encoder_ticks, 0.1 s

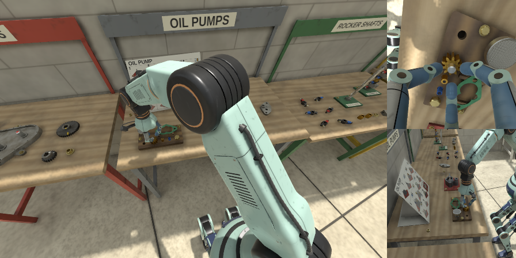R joints -31 34 83 -6 56 48, 474 290 74, 0 0 -100, 97 -24 0, 30, tips 0 -23 146, 20 11 147, -20 12 147. Torso joints 243. Base. Camera 47 191 633, 59 -16 -79, -25 -97 0
1696,2431,2989,1982,2682,2590,30,0,-23,146,20,11,147,-20,12,147,243,0,0,2048

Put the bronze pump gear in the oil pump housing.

1698,2443,2996,1980,2662,2591,30,0,-23,146,20,12,147,-20,12,147,243,0,0,2048
